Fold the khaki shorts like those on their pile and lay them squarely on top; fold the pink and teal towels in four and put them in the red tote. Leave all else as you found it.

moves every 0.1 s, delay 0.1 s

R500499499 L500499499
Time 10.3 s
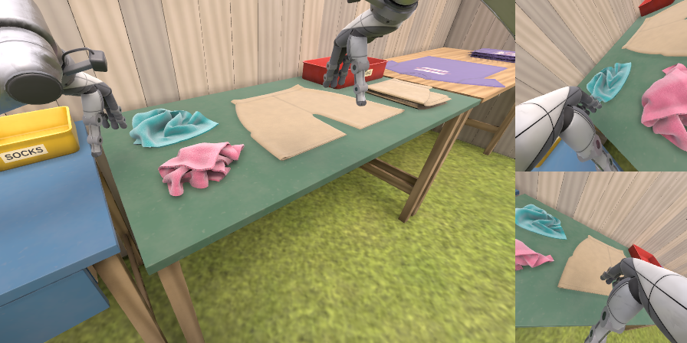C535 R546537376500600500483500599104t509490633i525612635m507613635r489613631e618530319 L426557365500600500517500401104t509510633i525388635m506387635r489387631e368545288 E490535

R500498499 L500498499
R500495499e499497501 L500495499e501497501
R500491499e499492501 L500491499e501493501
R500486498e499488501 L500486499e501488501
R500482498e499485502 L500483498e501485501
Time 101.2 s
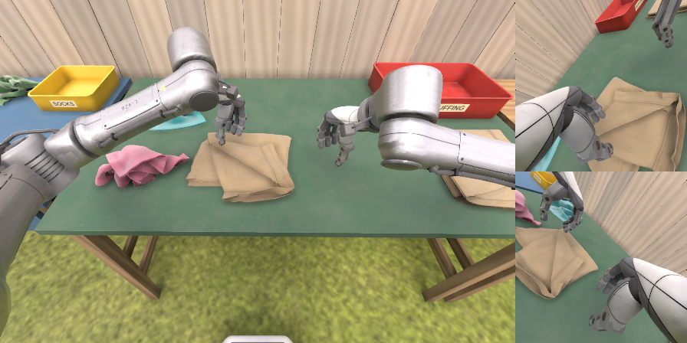C549 R547600354500600500472500596048t513519634i525583636m506583635r489583631e635570297 L490604376489597480450477417048t513482634i525417635m507417635r488417632e408578325 E500549

L527508516495505502500
L527509515495506501500
L526509514495506501500
L525511513496505501500
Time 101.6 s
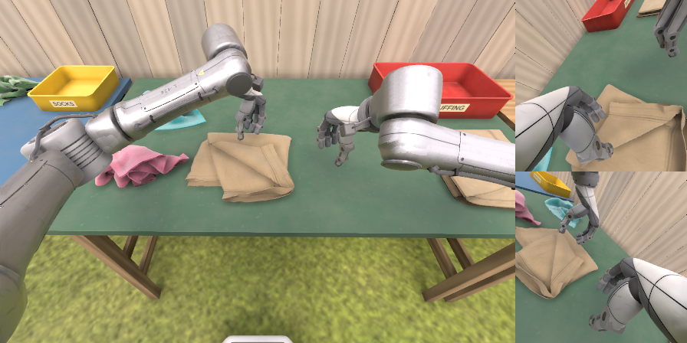C549 R547600354500600500472500596048t513519634i525583636m506583635r489583631e635570297 L500608382485595473444469423048t513482634i525417635m507417635r488417632e423575331 E500549

R499499499 L525513512497504501500
L525519511
L523526508
L514527504
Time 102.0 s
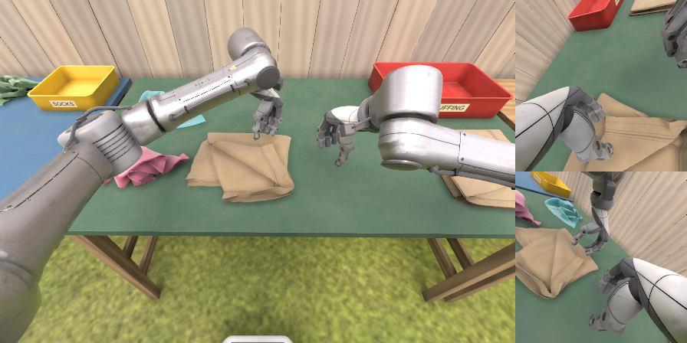C549 R547600354500600500472500596048t513519634i525583636m506583635r489583631e634570297 L511615387482593469442465427048t513482634i525417635m507417635r488417632e436576332 E500549

L504525500
L498520497
L496514495
L497507496
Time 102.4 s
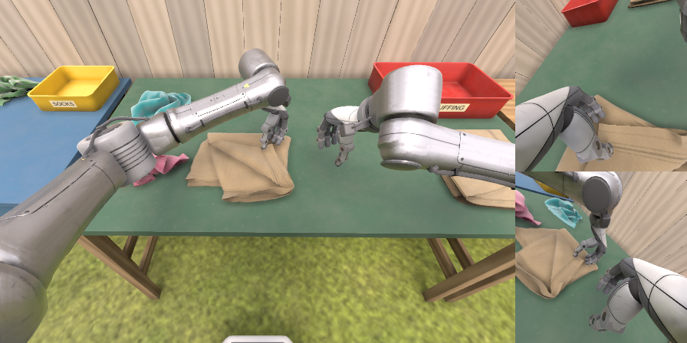C549 R546600354500600500472500596048t513519634i525583636m506583635r489583631e634570297 L513625387482594470441466427048t513482634i525417635m507417635r488417632e437581331 E500549

hold
hold
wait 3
L498499498
hold
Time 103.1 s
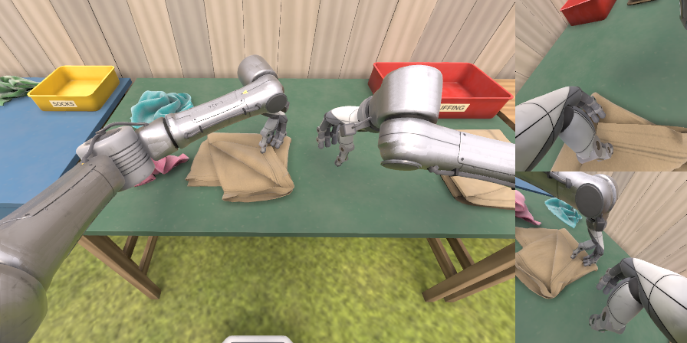C549 R547600354499600500472500596048t513519634i525583636m506583635r489583631e634570297 L513626387482594470442466426048t513482634i525417635m507417635r488417632e436581331 E500549

hold
L499499499
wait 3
L498499497
L496499495
